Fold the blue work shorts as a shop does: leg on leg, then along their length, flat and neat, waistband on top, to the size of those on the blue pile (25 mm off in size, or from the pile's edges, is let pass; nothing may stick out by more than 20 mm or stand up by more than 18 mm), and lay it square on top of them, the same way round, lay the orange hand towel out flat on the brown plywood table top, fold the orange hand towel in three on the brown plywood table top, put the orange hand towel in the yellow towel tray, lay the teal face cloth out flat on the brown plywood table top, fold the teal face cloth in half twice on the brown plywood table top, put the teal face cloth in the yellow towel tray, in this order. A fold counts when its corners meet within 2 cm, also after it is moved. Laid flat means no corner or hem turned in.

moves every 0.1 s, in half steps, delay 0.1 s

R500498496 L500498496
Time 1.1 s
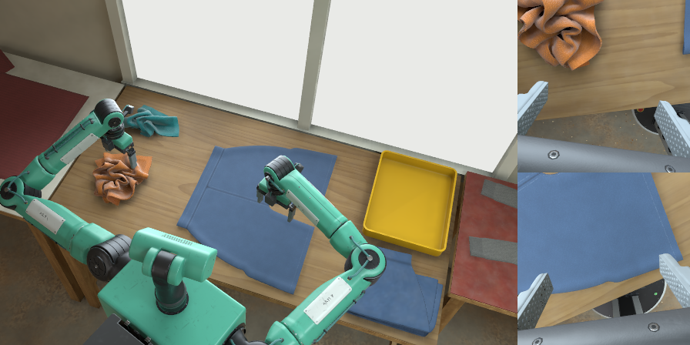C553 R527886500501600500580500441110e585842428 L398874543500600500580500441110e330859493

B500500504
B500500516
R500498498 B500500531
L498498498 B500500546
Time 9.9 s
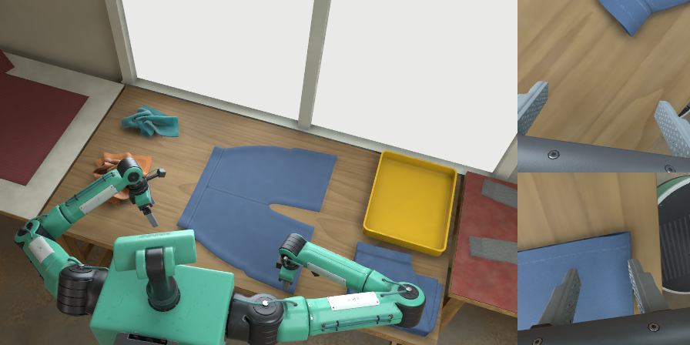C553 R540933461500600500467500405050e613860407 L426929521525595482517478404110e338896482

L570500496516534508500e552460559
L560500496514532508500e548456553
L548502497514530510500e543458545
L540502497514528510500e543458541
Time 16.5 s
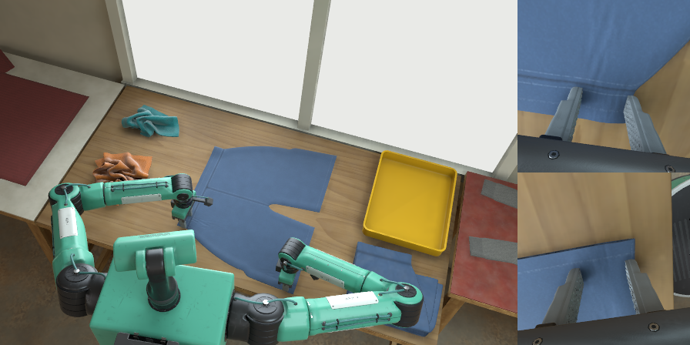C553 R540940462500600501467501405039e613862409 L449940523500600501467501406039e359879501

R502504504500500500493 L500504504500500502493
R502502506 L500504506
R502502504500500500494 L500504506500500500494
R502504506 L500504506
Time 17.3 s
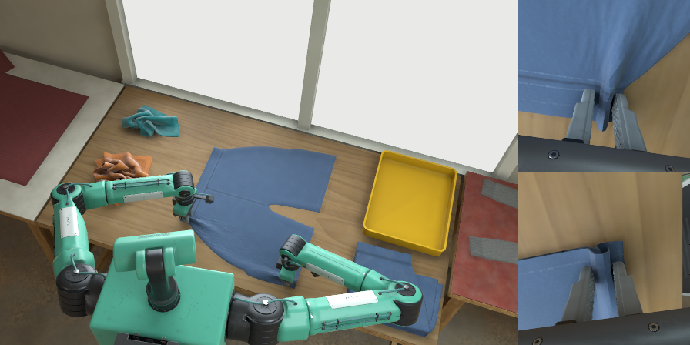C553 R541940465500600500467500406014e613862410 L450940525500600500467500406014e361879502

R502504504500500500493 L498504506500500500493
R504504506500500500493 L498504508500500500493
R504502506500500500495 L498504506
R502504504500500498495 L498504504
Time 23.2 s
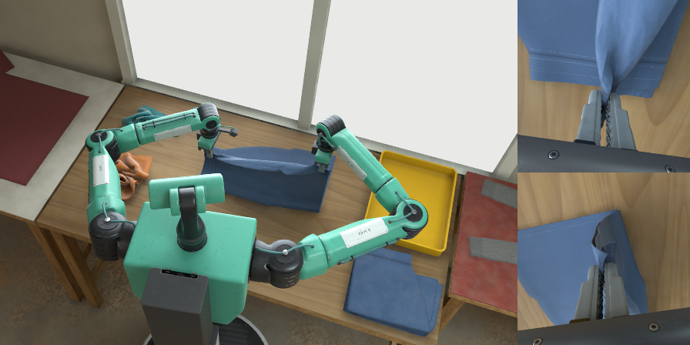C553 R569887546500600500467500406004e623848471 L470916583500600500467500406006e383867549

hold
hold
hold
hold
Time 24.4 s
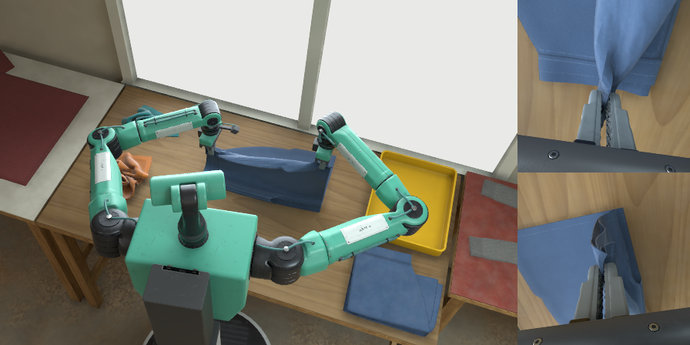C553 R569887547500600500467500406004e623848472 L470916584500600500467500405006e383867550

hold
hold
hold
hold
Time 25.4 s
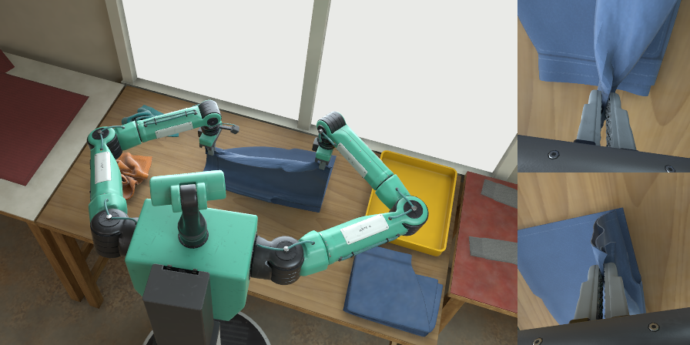C553 R569887547500600500467500406004e623848472 L470916584500600500467500405006e383867550

R502508514498500500500 L498502502496500500500
R507514522 L498504504494500502500
R511522530496500500500 L500508506494500504500
R513528536496500502500 L500508506492500504500
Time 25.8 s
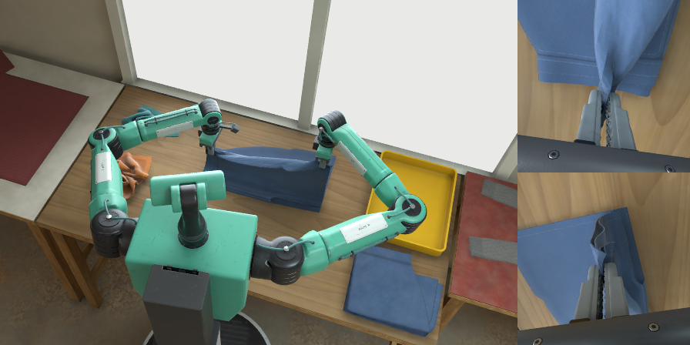C553 R570890551499600498467498406004e621849475 L470917584499600497467496406006e386868550

R513530540496500502500 L500510506492500502500
R511530540496500500500 L500510506490500502500
R511530538496500500500 L500510506490500504500
R511532538 L500510508492502504500
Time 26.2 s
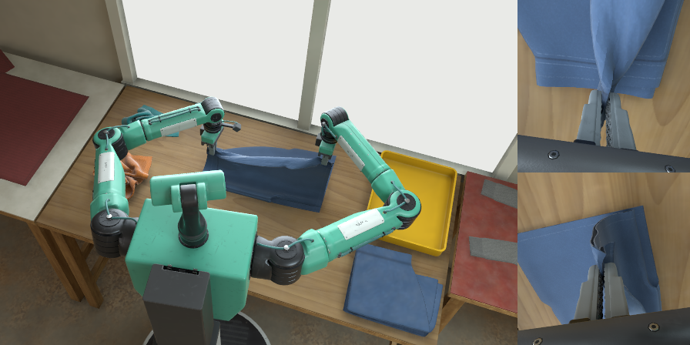C553 R573897560498600494467494406004e618852482 L471919586497599490468489406006e390869551

R511532536498500500500 L502510506492502502500
R511534534496500500500 L500512506490500502500
R509534534496500502500 L500512508490500504500
R509534534496500502500 L500512508492500504500
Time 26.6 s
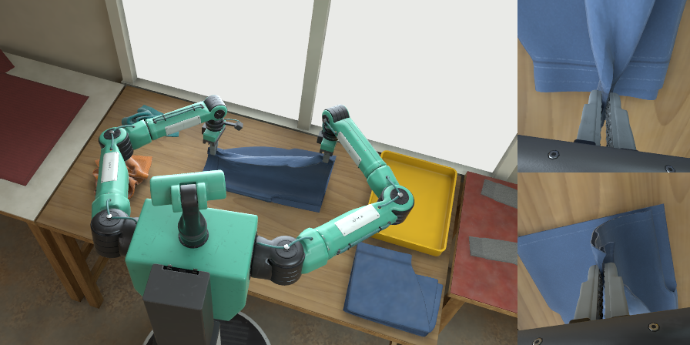C553 R576905568497600491467491406004e615855488 L471922588495598483468482407006e394870551

R511536532496500500500 L500512506492500504500
R509536530496500500500 L500514506490500504500
R509538530 L500514506490500504500
R509540528498500500500 L500516506492500502500
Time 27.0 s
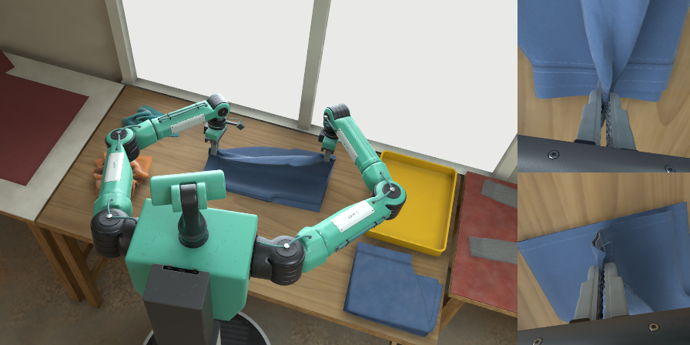C553 R578913576496599488467487406004e610858494 L472925590492597476468474409006e400871552

R509540528496500500500 L500516506492500502500
R507540528496500502500 L498518506490500504500
R507542526496500502500 L500518506490500504500
R509544524496500500500 L500520506490500504500
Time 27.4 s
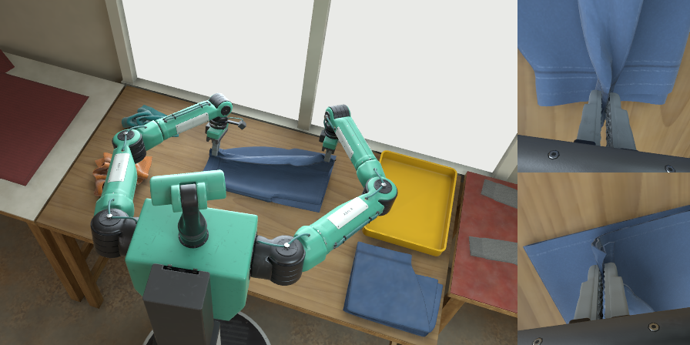C553 R580922582494599485467484407004e605862500 L473930592489594469469467411006e405872552

R509544524496500500500 L500520506492500504500
R507544524496500500500 L498518504492500502500
R507538520 L498516504492500502500
R504528514498500500500 L496512504494500502500
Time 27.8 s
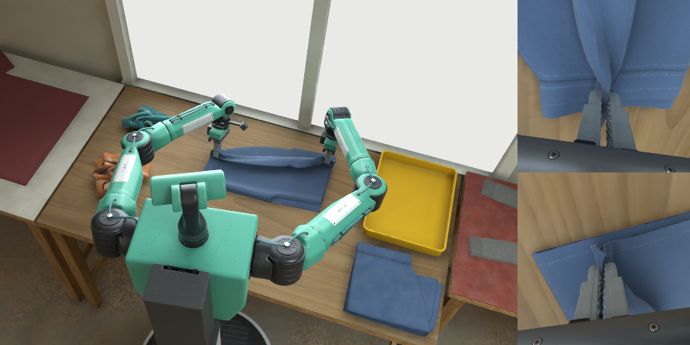C553 R582932588493598481468480407004e598866506 L473934593488592463470461413006e412874551

R504518506 L498508500496502502500
R502510502
R500502500 L496500498
hold
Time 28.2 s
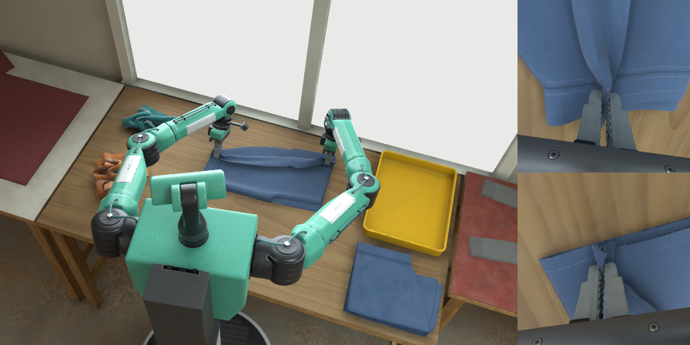C553 R583936590493598481468479408004e596868507 L474936594486591460470458414006e414875551

hold
hold
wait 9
R500492496 L496496498
R498486492 L496492496502500500500
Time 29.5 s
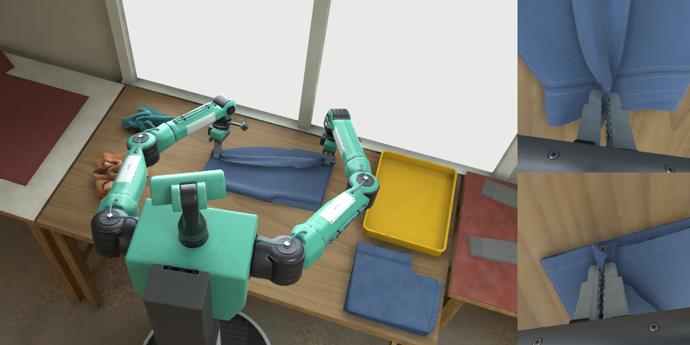C553 R582936590493598481468479408004e596868507 L473936594486591460470458414006e414875551

R498474486502500498500 L496486494504500500500
R495462482 L494482494504500500500
R491450474504500498500 L494478492506500498500
R489442468504500498500 L492474490508500498500
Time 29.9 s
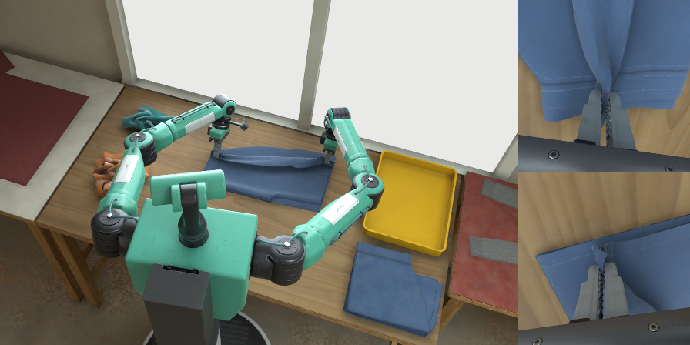C553 R582930586494598482468481407004e601865504 L473933593487592463470461413006e411874551

R489438466504500498500e529470473 L492472490508500498500e476484505
R487440464504500498500 L492472490508500498500
R487442462504500498500 L494474488508500498500
R485444460504500498500 L494476488508502498500
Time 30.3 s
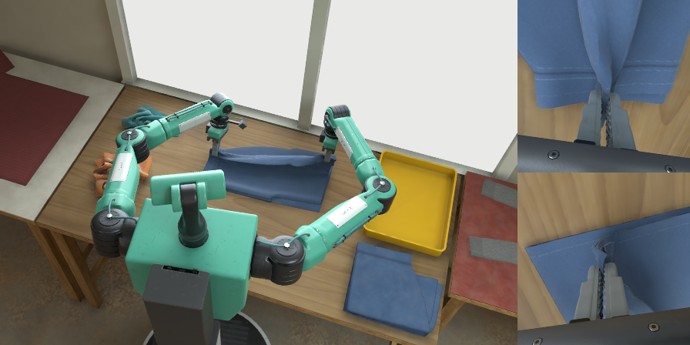C553 R580918579496599486467485407004e608859497 L472928591489594468470466411006e404871552

R485446460 L494476486508502496500
R485448458504500500500 L492478486508500496500
R483450458504500498500 L492480486508500498500
R483452458504500498500 L492480486508500498500
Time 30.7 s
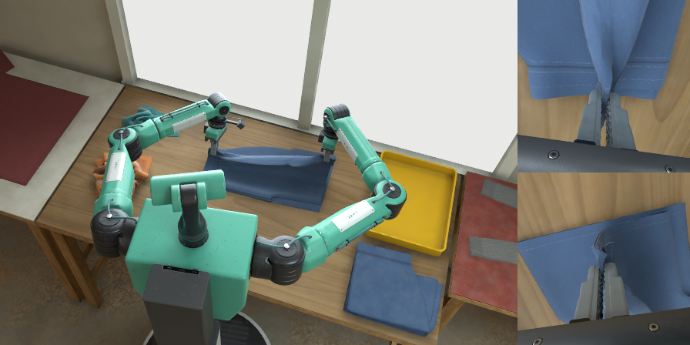C553 R577908571497599489467489406004e613855490 L471924589491596474468472409006e398870552

R483454456504500498500 L494480486508500496500
R483456454504500498500 L492482486508500496500
R481458453506500498500 L494484484510500498500
R481460453 L494484484510500498500
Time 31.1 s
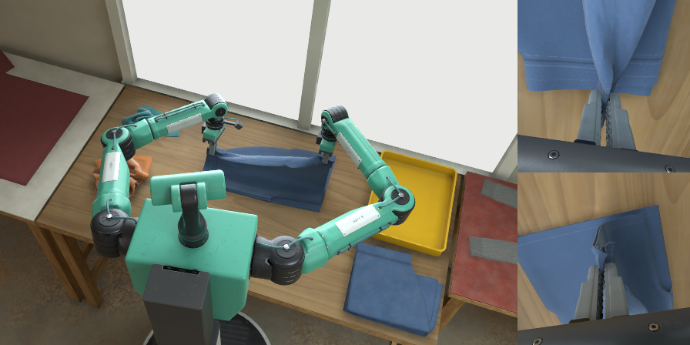C553 R574900562498600493467493406004e618852483 L470920586493598480468479408006e393869551

R481462451504500500500 L493484482508500496500
R481462449506500498500 L491484482508500496500
R480464447506500498500 L489486482508500498500
R478466447504500498500 L491486482510500498500
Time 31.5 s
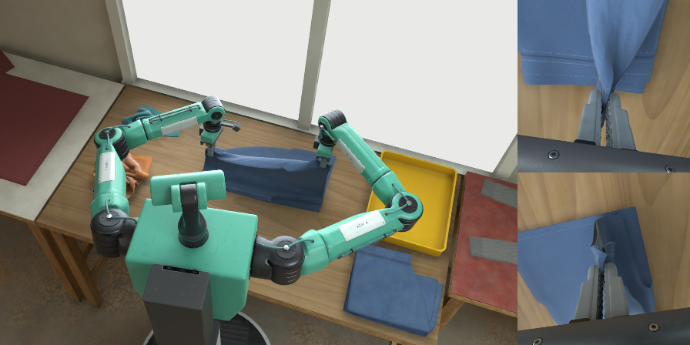C553 R570892552499600497467497406004e621850475 L469917583495599487467486407006e387868551

R481474453504500498500 L492490484508500498500
R485480462 L494492486506500498500
R489486474 L496494490504500498500
R494490484500500500500 L496496494
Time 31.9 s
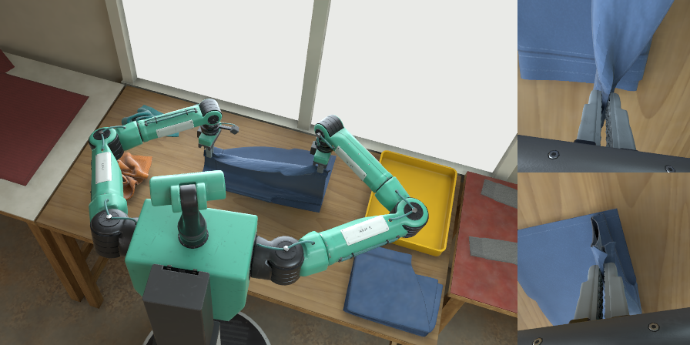C553 R567888544500600499467499406004e623849471 L468916580497600492467491406006e384868550

hold
R498496496
hold
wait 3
R498496496 L496498496502500500500
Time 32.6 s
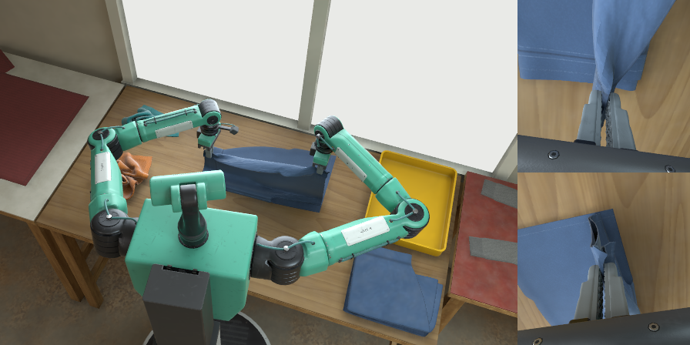C553 R567888543500600499467499406004e624849470 L468916580497600491467491406006e384868550

R496494492e500492498 L496496494
R494490486502500500500 L494494488504500498500
R491488480 L491492482506500498500
R489486472 L489488478508500498500
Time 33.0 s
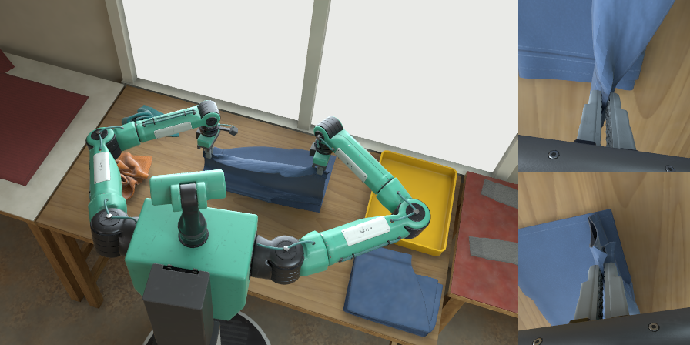C553 R566887540500600500467500406004e624848469 L468915578498600494467494406006e381868549

R487484468 L487486476508500498500
R489486472 L489488476506500498500
R491488478 L491490480506500498500
R494490484 L494492488
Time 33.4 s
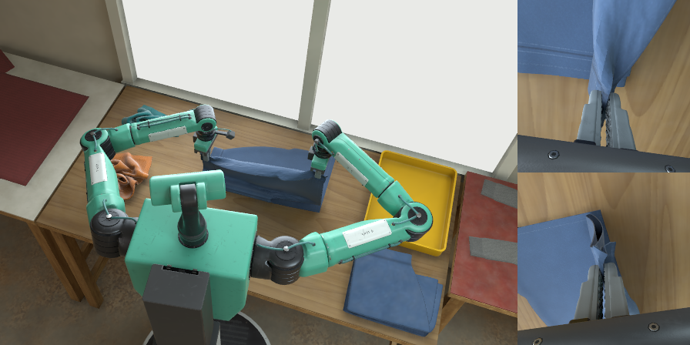C553 R564884535500600500467500406004e625847466 L466913573499600499467499405006e377867548

R496492490 L496494492
hold
R498496496
hold
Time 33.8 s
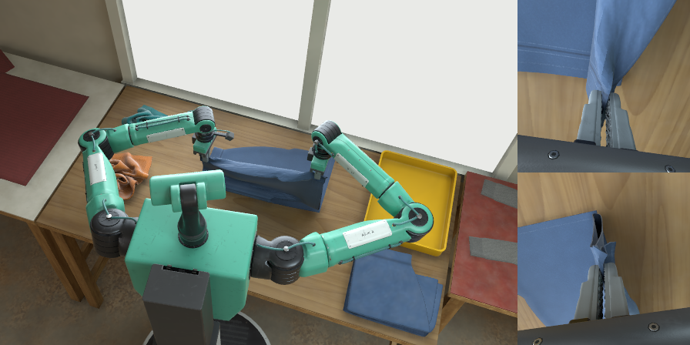C553 R564884534500600500467500406004e625847466 L466912572500600500467499405006e377867548

hold
hold
hold
hold
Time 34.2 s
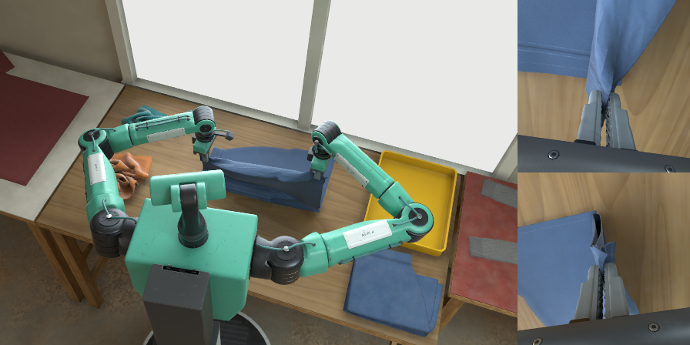C553 R564884534500600500467500406004e625847466 L466912572500600499467499405006e377867548

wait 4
R498502500 L496502500
R500508502 L498506502500502500500
R502518506498500500500 L500510506496502500500
R504526512496500500500 L502514510494500502500
R507532520494500502500 L502516514492500504500
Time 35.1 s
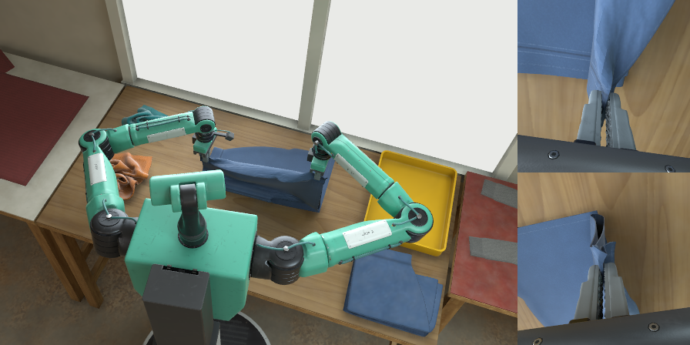C553 R564887535500600499467499406004e625848467 L466914573500600497467497406006e378868548

R509532528494500502500 L504516516490500504500e522498507
R513530536494500502500 L505514518490500502500
R515526542494500502500e487504534 L505510518490500502500
R515522546494500502500 L504510516490500504500
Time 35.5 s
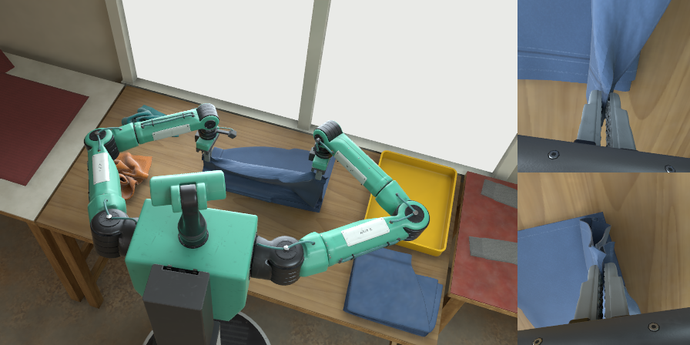C553 R567894542498600493467493406004e623851472 L467917577497599490467490406006e383868550

R515522548494500502500 L504510516490500504500
R515526546492500502500 L504510516488500504500
R515526544492500502500 L502512514488500504500
R513530542494500502500 L502512514488500504500
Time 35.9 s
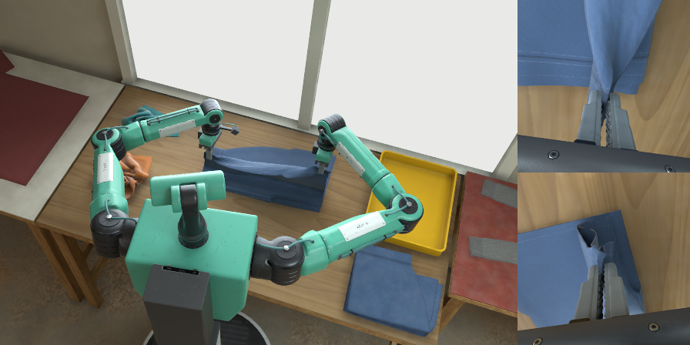C553 R570899552496599488467487407004e620852479 L469920581494598482468481407006e389869551

R511532538494500502500 L502512512488500504500
R511534536494500502500 L504512512488500504500
R513536536494500502500 L502512512488500504500
R511538536494498500500 L502512512488502504500
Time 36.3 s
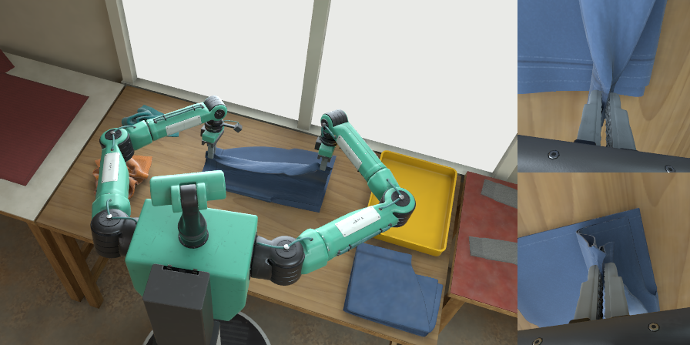C553 R573907561493598482467481407004e616856486 L470923584491596472468471410006e395870552

R511538534494500500500 L502514510488500504500
R511538534494500502500 L502514508488500504500
R511540532492500502500 L500514508488500504500
R511538532492500502500 L500514510488500506500
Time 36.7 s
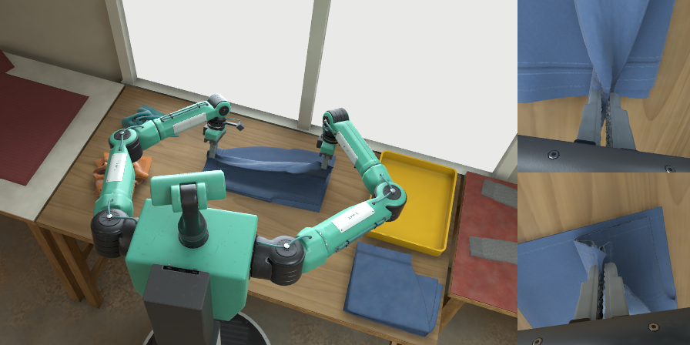C553 R576916569492597477468476408004e610859493 L471926587488592464469462413006e403872552

R511538532494500502500 L502516510488500504500
R511540530494500502500 L502516508488500504500
R509542530492500502500 L500518508488500504500
R509542530492500502500 L500518508488502504500
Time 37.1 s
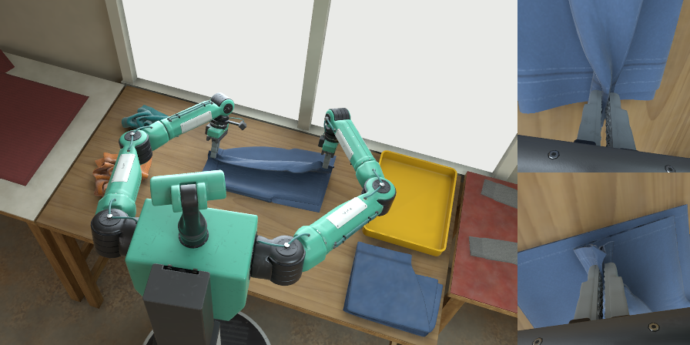C553 R578925576490595471469470410004e603863501 L472930589485588455471453417006e412873551

R509542528494500502500 L498518506488502504500
R507536524494500500500 L498514504490500504500
R505526518496500500500 L498510502492500504500
R502516510 L498506500
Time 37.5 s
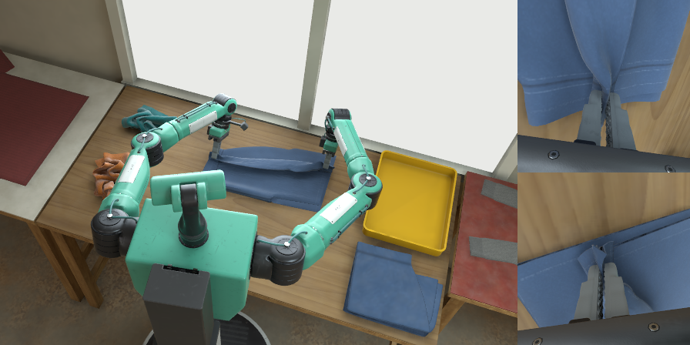C553 R580934582488593466469464412004e595867509 L472934591482583448472445421006e421874550

R502510504498500500500 L498504498498500502500
hold
hold
hold
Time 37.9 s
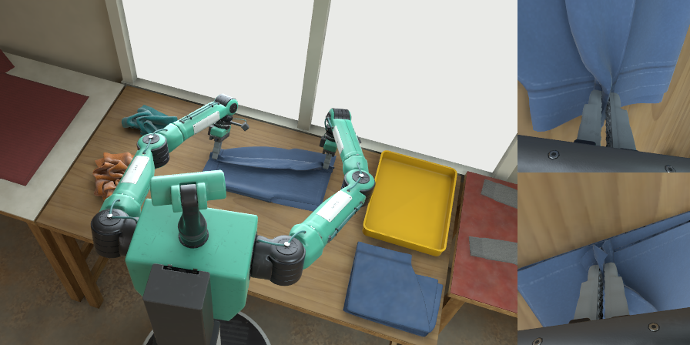C553 R581936584487593465469463412004e593868510 L472935591481582446473443422006e423874550

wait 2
R500492494502500498500 L496496496
R498486490 L494492494502500498500
R493474482504500498500 L494486492506500498500
R491464476506500498500 L492482488508500498500
